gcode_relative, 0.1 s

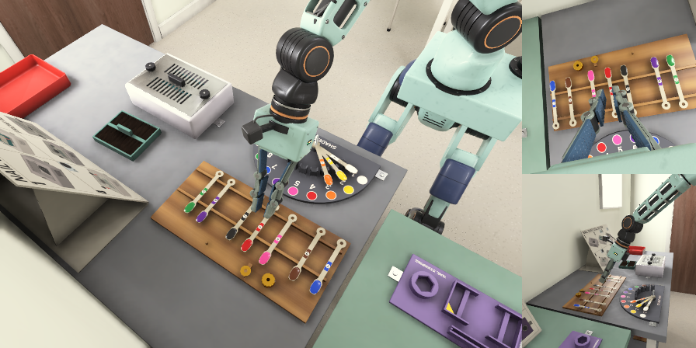R 594 -175 86, 46 5 -89, 9 -100 -1, 16. Base. Camera 860 30 667, -45 -35 -82, -59 81 -3

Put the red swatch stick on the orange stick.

G91 G1 X1.4 Y0.1 Z-5.5 A0.0 B0.0 C-0.2 S16.0
